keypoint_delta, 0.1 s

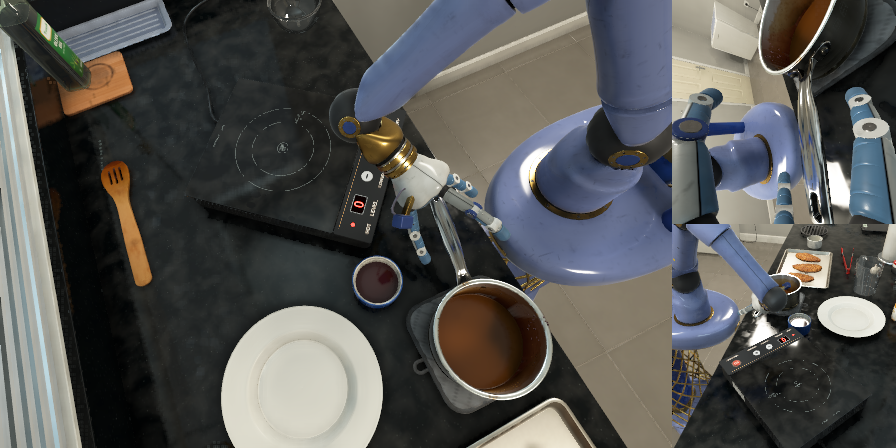R 176 568 209, 69 56 -47, -37 82 43, 142, tips 0 -81 146, 71 41 147, -74 43 146. Camera 1596, -5 93 36, 100 6 0

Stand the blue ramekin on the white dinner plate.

R486468506497507499500498499t500505501i495498499m507495501
